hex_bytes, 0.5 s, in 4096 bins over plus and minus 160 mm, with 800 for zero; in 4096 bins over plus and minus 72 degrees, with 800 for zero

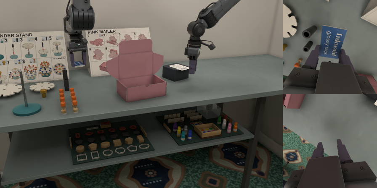R 266 400 1311, 0 100 0, 33 0 94, 40. L -341 396 1408, 0 100 0, 87 0 49, 54. Base. Camera 522, 0 38 93, 100 -1 0

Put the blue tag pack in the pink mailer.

80080080080080080092680680880080080080079D181679842
